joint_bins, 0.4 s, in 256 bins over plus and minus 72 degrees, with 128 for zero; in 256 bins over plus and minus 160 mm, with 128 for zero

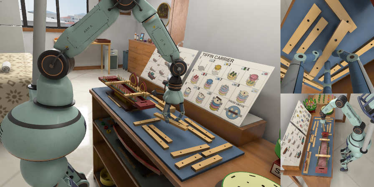R joints 26 33 104 5 36 -43, 433 -221 76, 1 -1 -100, 98 22 1, 30, tips 0 -24 147, 19 12 147, -20 12 147. Torso joints 289. Base. Camera -144 -860 501, 49 80 -34, 86 -50 7

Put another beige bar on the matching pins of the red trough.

117 110 136 126 138 127 27 128 128 128 128 128 128 128 128 128 128 128 128 128
